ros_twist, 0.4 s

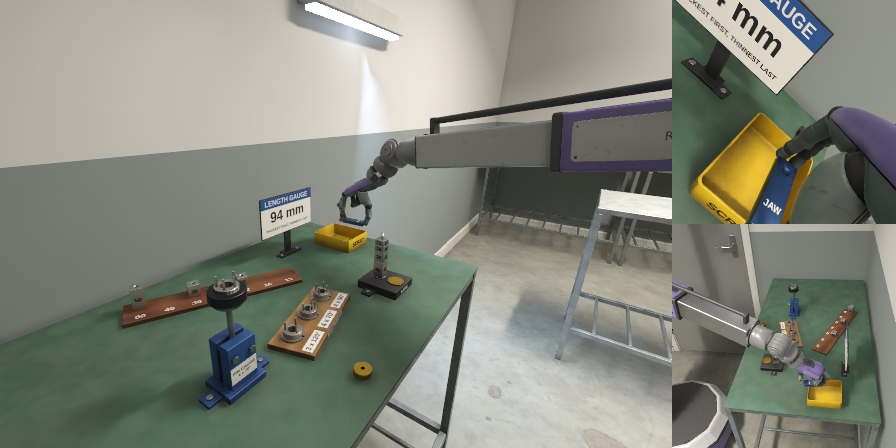R 734 -498 90, 0 0 -100, 96 -28 0, 61, tips 15 9 122, 23 85 123, 6 85 123, -8 29 64, -17 31 56. Base. Camera 553 424 400, 23 -91 -33, -97 -25 1

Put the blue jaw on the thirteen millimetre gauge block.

twist: {linear: {x: -0.090, y: 0.153, z: 0.093}, angular: {x: 0.00, y: 0.00, z: 0.00}}
gripper: {position: 0.047}
thumb: {thumb_x: 0.000, thumb_y: 0.000, thumb_z: 0.000}
index: {index_x: 0.000, index_y: 0.000, index_z: 0.000}
middle: {middle_x: 0.000, middle_y: 0.000, middle_z: 0.000}
ring: {ring_x: 0.000, ring_y: 0.000, ring_z: 0.000}
little: {little_x: 0.000, little_y: 0.000, little_z: 0.000}
cmd_vel: {linear: {x: 0.000, y: 0.000}, angular: {z: 0.000}}
